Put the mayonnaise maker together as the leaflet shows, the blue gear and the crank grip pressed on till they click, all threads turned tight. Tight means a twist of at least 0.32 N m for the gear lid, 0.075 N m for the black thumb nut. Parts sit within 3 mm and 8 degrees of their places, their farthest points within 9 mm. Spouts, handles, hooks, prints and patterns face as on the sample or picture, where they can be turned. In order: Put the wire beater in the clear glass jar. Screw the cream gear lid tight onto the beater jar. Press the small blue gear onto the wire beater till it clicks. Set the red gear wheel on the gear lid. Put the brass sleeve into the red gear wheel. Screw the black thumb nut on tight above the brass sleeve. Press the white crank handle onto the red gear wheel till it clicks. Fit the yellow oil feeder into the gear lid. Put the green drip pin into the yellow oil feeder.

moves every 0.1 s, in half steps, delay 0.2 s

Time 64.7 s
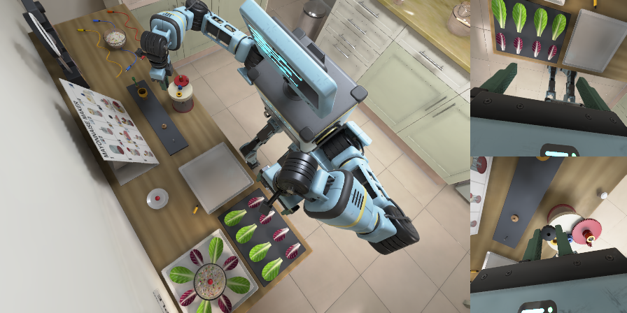C567 R443702417500600501512499599025e470666484 L541662287500600500441500581110e608637261

R550494565501466498500
R535506546501476498500
R519512523503486499500
R508510509502492501500
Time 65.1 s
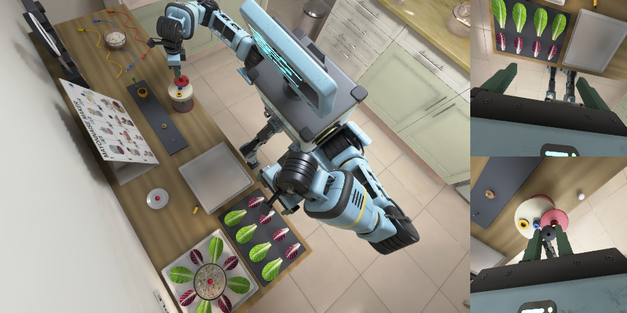C567 R454699431500600500486500599025e480670497 L541662287500600500441500581110e608637261

R501504503
hold
hold
R498506499
R496512499499498497500
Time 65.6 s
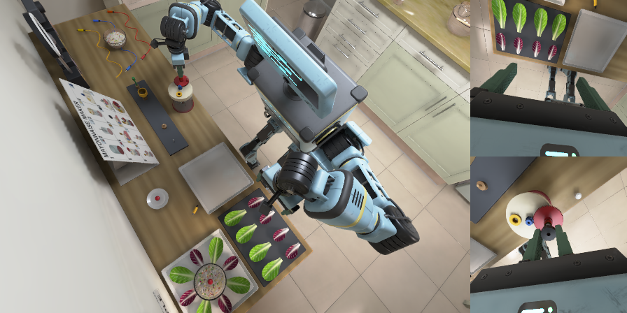C567 R456701433500600501481499598025e483672499 L541662287500600500441500581110e608637261

R496514499
R498514499
R500512500
R500512500
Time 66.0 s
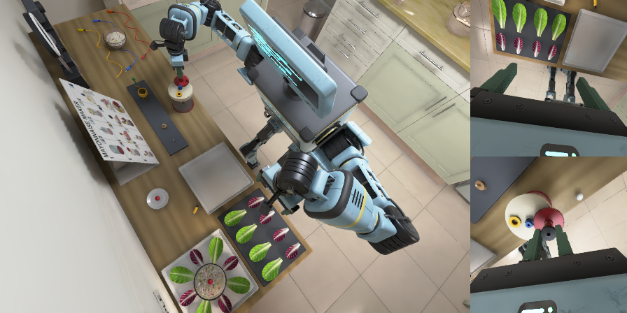C567 R455703433501600501480500598025e483672500 L541662287500600500441500581110e608637261

hold
hold
R500506500500516500500
R500508500500536500500
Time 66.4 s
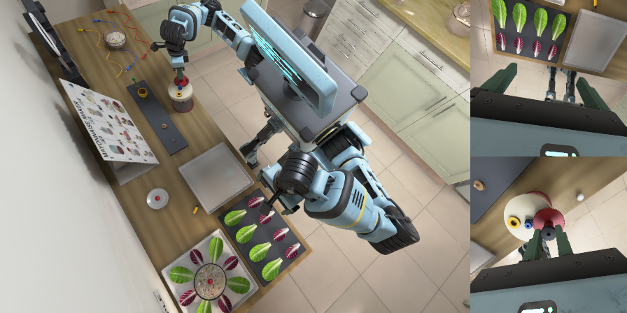C567 R455704433501600501480500598025e484672500 L541662287500600500441500581110e608637261

R500508500500564500500
R498508499500590500500
R498508499500604500500
R498508499500606500500
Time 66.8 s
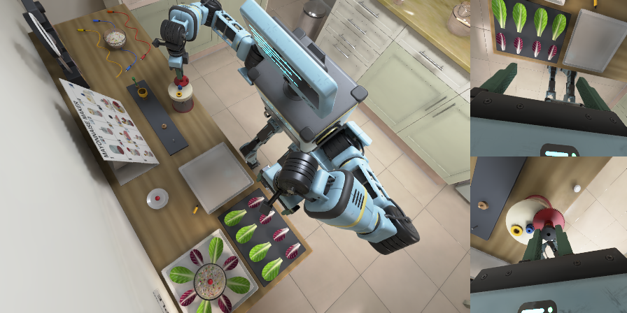C567 R455705433500600501506499600025e484672500 L541662287500600500441500581110e608637261

R498508499500604500500
R498508499500606500500
R498508499500606500500
R498508499500604500500
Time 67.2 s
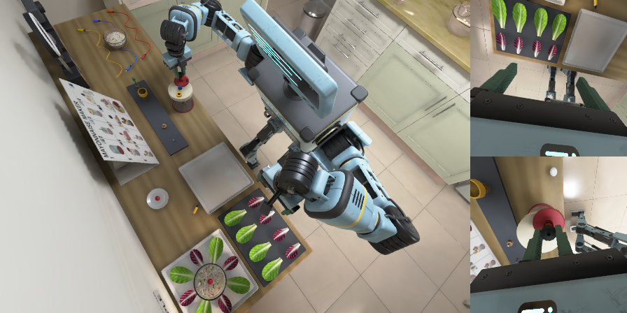C567 R455705433500600501581500559025e484672500 L541662287500600500441500581110e608637261

R498508499500604500500
R498508499500606500500
R498508499500606500500
R498508499500606500500
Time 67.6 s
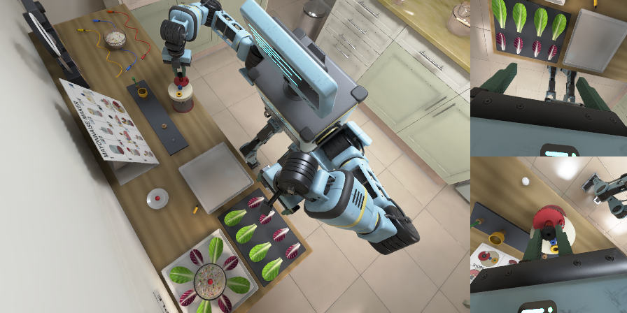C567 R455705433500600501600500495025e484672500 L541662287500600500441500581110e608637261

R498508499499606502500
R498508499500606500500
R498508499500606500500
R497508501500604500500
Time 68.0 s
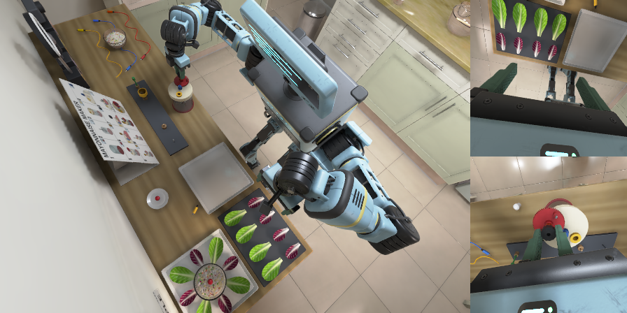C567 R455705433500600501559501419025e484672500 L541662287500600500441500581110e608637261

R497508501500606500500
R497508501500606500500
R497508501500606500500
R497508501500604500500
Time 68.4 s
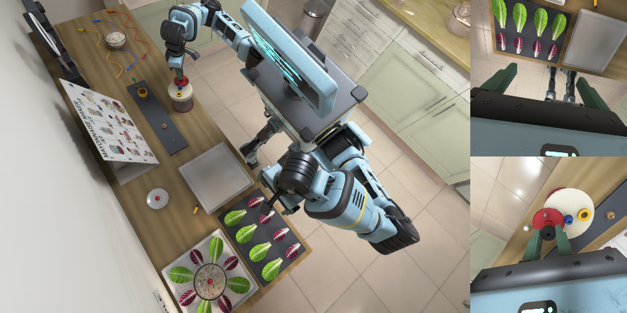C567 R455705433500600501484501401025e484673500 L541662287500600500441500581110e608637261

R497508501502606501500
R499508502502606501500
R499508502500606500500
R499508502500602500500
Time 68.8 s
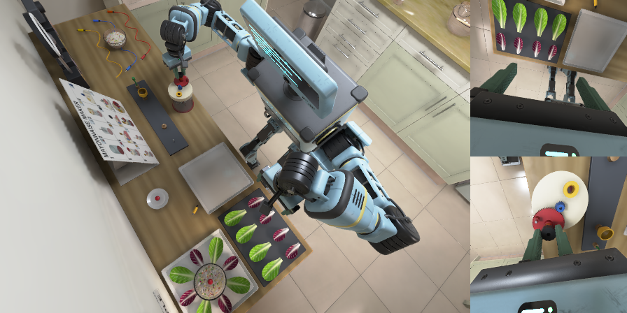C567 R455705433500600501420501441025e484673500 L541662287500600500441500581110e608637261

R499504502500576500500
R500502500500550500510
R500502500500526500500
hold
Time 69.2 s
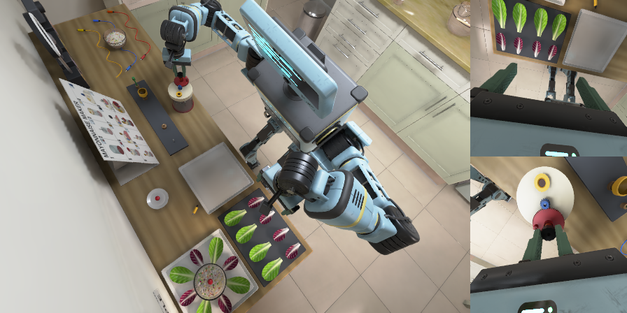C567 R455705433500600501400500496025e484673500 L541662287500600500441500581110e608637261

hold
hold
hold
R497500501500454500500
R497500501500408500500
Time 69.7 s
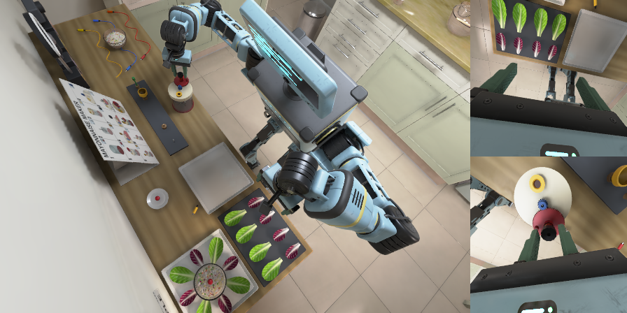C567 R455705433500600501400500508035e484673500 L541662287500600500441500581110e608637261

R500500500500394500500
R500500500500392500500
R500500500502388501500
R500500500502390501500
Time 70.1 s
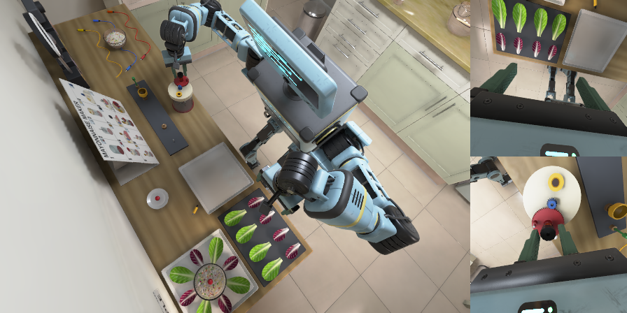C567 R455705433500600501406500465035e484673500 L541662287500600500441500581110e608637261

R501500498500392500500
R500500500500390500500
R500500500500392500500
R500500500500392500500
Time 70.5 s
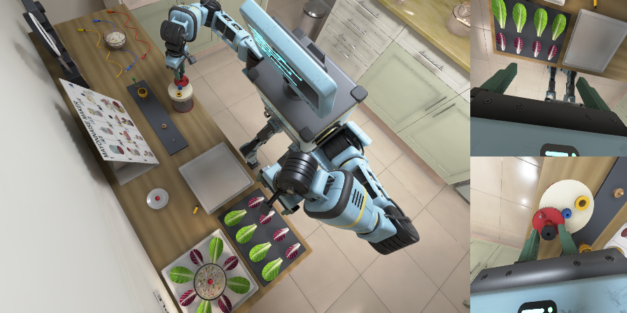C567 R455705433500600501473501404035e484673500 L541662287500600500441500581110e608637261

R500500500500390500500
R498500499500390500500
R501500498500390500500
R501500498500390500500
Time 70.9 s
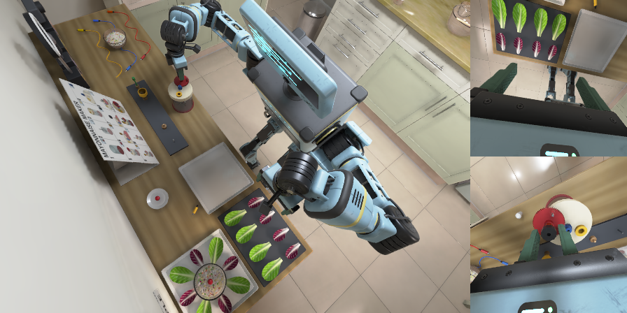C567 R455705433499600501552501415035e484673500 L541662287500600500441500581110e608637261

R500500500500390500500
R500500500500390500500
R500500500500390500500
R500500500500390500500
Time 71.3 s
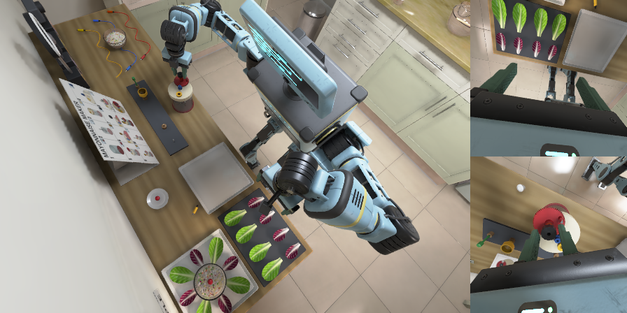C567 R455705433499600501598501481035e484673500 L541662287500600500441500581110e608637261

R500502500500390500500
R500500500500392500500
R500500500500392500500
R502500501500390500500
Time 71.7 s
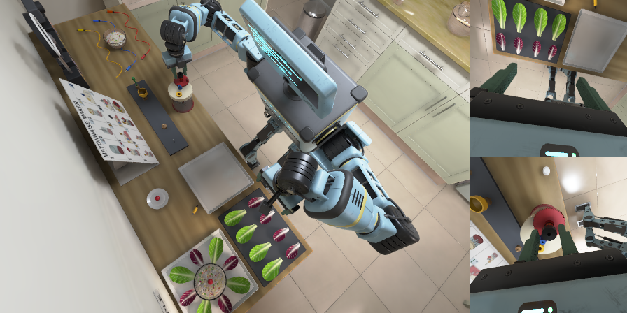C567 R455705433500600500580500560035e484673500 L541662287500600500441500581110e608637261

R502500501500390500500
R500500500502390501500
R500500500502392501500
R500500500500390500500
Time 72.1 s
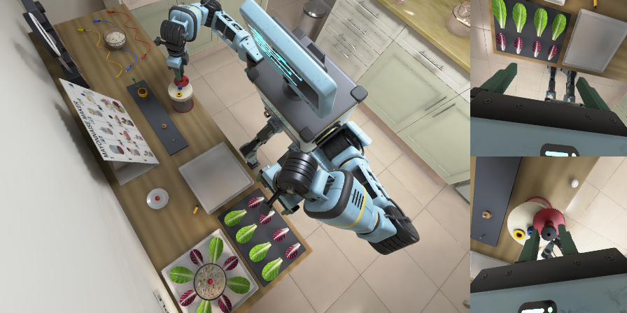C567 R455705433500600500510500599035e484673500 L541662287500600500441500581110e608637261

R499500502500390500500
R499500502500398500500
R500500500500436500500
R500500500500478500500
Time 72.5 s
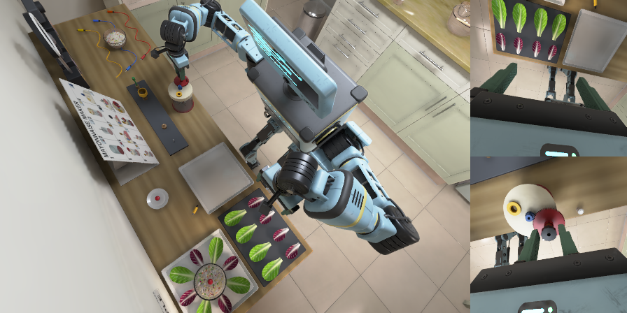C567 R455705433500600501442500582035e484673500 L541662287500600500441500581110e608637261

hold
R500500500500500500465
hold
hold
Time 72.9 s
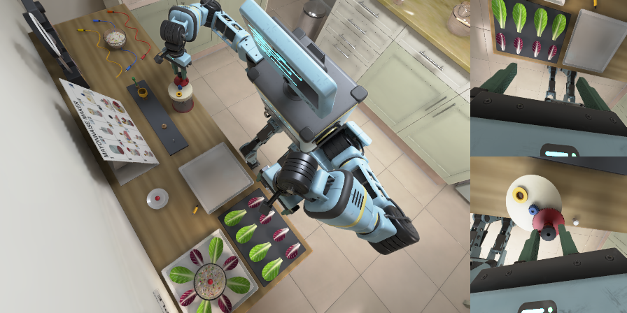C567 R455705433500600501416500554035e484673500 L541662287500600500441500581110e608637261

hold
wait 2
R500504500500516500500
R500506500500536500500
R500506500500564500500
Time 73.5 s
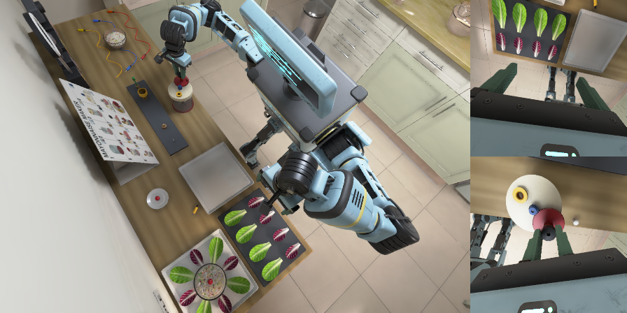C567 R455705433500600501416500554025e484673500 L541662287500600500441500581110e608637261

R500508500501590498500
R500508500501604498500
R500506500500606500500
R500506500500606500500
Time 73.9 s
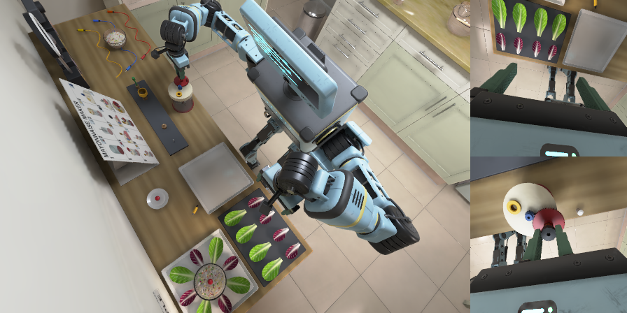C567 R455705433500600501447500585025e484673500 L541662287500600500441500581110e608637261

R498506499501604498500
R498508499501606498500
R498508499500606500500
R500506500500606500500
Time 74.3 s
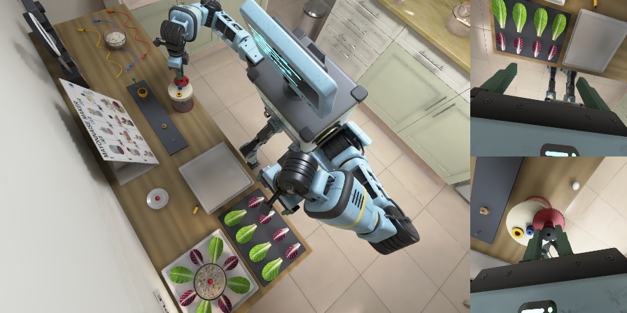C567 R455705433500600501524499597025e484673500 L541662287500600500441500581110e608637261

R500506500500606500500
R498506499500604500500
R498508499500604500500
R498508499500606500500
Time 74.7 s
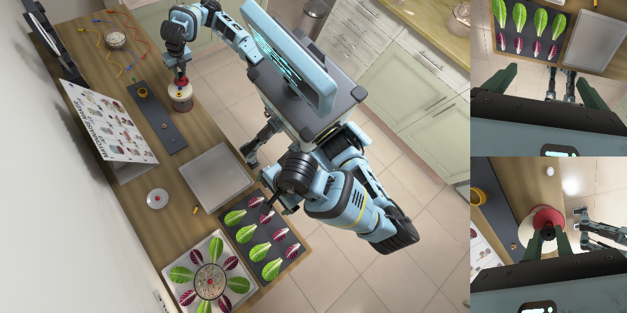C567 R455705433500600500580500560025e484673500 L541662287500600500441500581110e608637261

R498508499500606500500
R498508499500606500500
R500506500500604500500
R500506500500606500500
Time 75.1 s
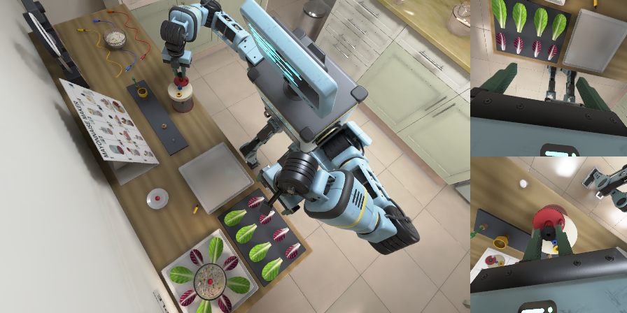C567 R455705433500600501597501476025e484673500 L541662287500600500441500581110e608637261

R500508500500606500500
R500508500500604500500
R500508500500604500500
R500508500500606500500
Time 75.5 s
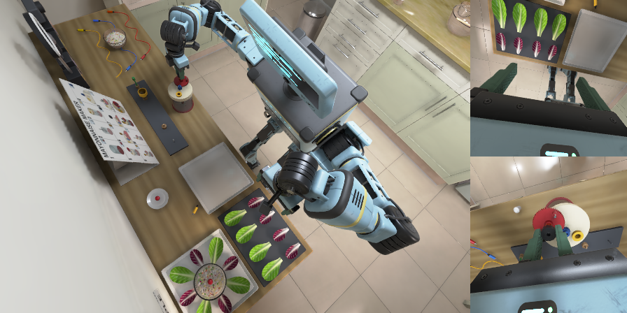C567 R455705433500600501559501419025e484673500 L541662287500600500441500581110e608637261

R500508500500606500500
R500508500500604500500
R500508500500604500500
R500508500500606500500
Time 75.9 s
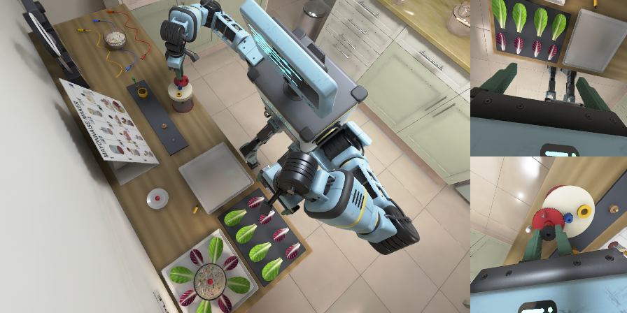C567 R455705433500600501485501401025e484674500 L541662287500600500441500581110e608637261

R500508500500606500500
R500508500500606500500
R500506500500600500500
R500504500500578500500
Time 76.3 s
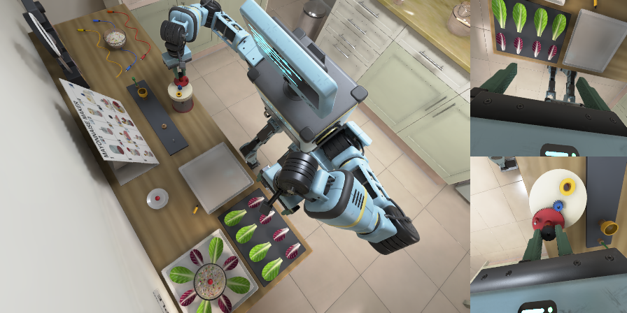C567 R455705433500600501414500449025e484674500 L541662287500600500441500581110e608637261

R500502500500550500510
R500502500500524500500
R500500500500508500500
hold
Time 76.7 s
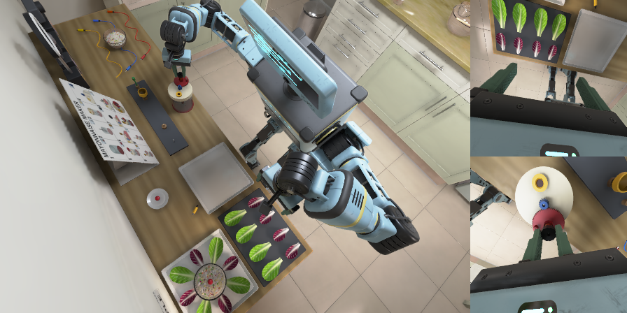C567 R455705433500600501400500501025e483674500 L541662287500600500441500581110e608637261

R500500500
hold
hold
R500500500500454500500
R500500500500408500500
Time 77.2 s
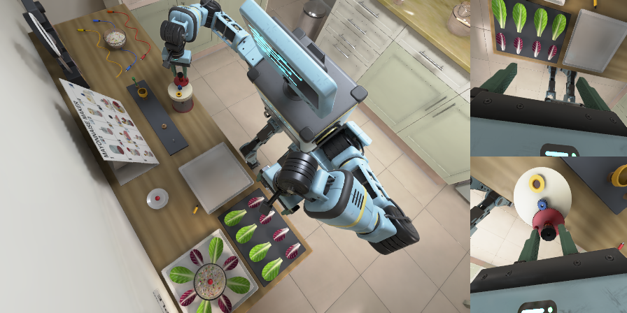C567 R455705433500600501400500508035e484674500 L541662287500600500441500581110e608637261

R500500500500392500500
R500500500500392500500
R500500500500390500500
R500500500500390500500
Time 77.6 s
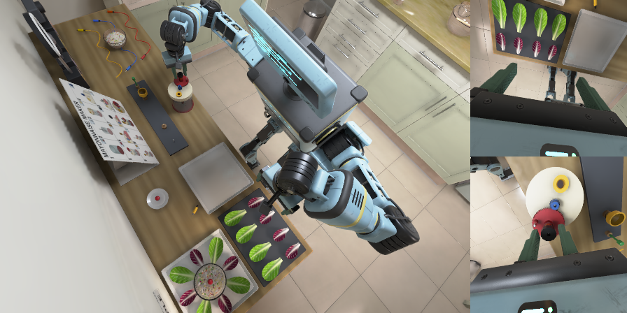C567 R455705433500600501416501446035e483674500 L541662287500600500441500581110e608637261

R500500500500390500500
R498500499499390502500
R498500499499392502500
R500500500500392500500
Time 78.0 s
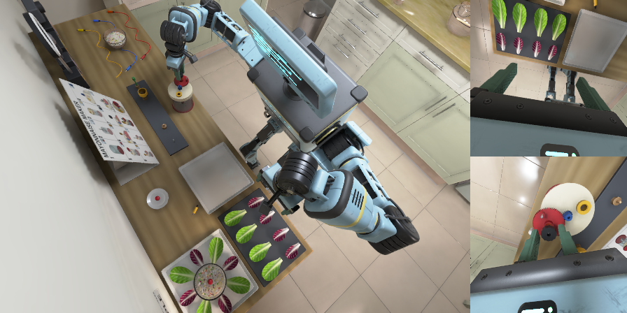C567 R455705433500600501473501404035e483674500 L541662287500600500441500581110e608637261

R500500500500390500500
R500500500500390500500
R500500500500392500500
R501500498500390500500
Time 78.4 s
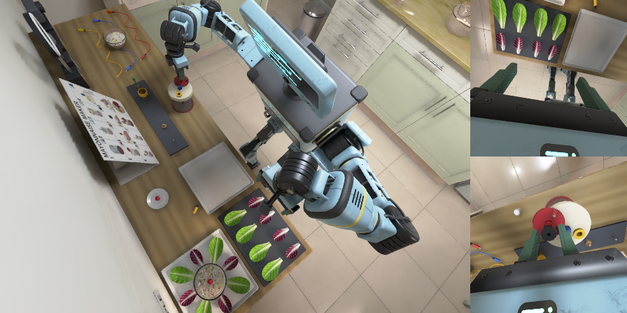C567 R455705433500600501561501421035e484674500 L541662287500600500441500581110e608637261

R501500498500390500500
R500500500500392500500
R500500500500390500500
R502500501500390500500
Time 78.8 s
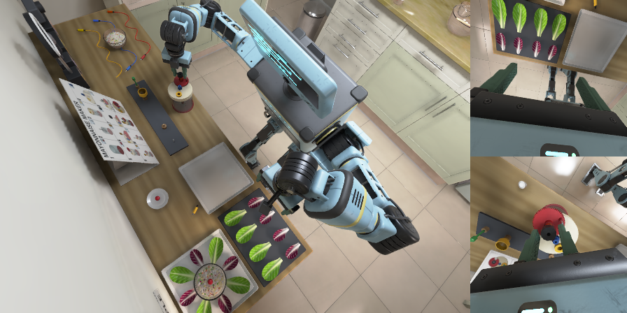C567 R455705432500600500600500491035e483674500 L541662287500600500441500581110e608637261

R502502501500390500500
R500500500500390500500
R500500500500392500500
R500500500500390500500
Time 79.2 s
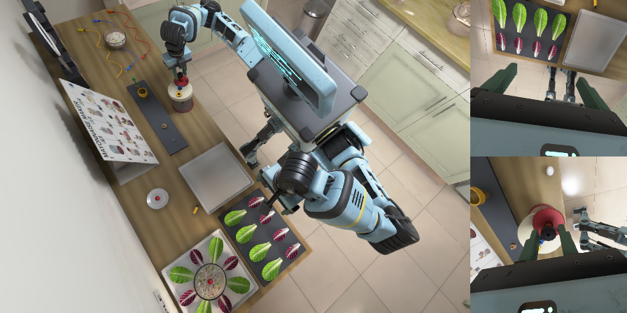C567 R455705433500600501580499560035e484674500 L541662287500600500441500581110e608637261

R500500500500390500500
R500500500500392500500
R500500500500390500500
R500500500500390500500
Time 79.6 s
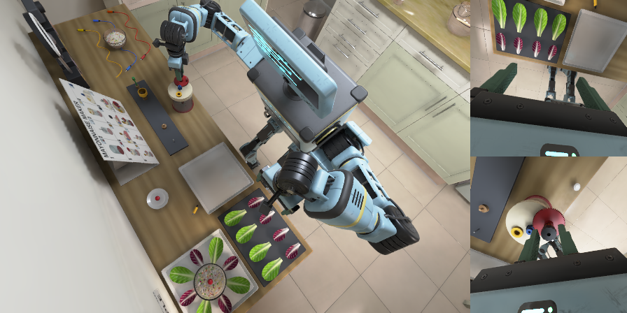C567 R455705433500600501500499600035e483674500 L541662287500600500441500581110e608637261

R499500502500390500500
R499500502500400500500
R500500500500438500500
R500500500500476500500
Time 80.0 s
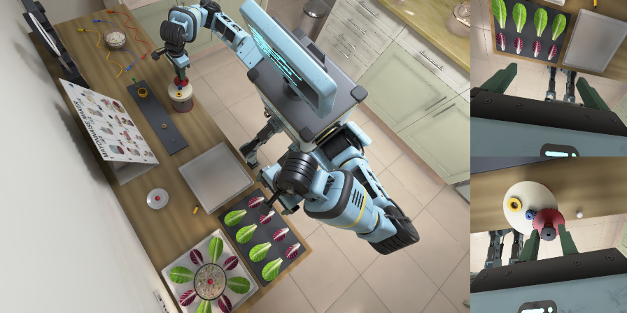C567 R455705433500600501427500569035e483674500 L541662287500600500441500581110e608637261

hold
R500500500500500500465
hold
hold
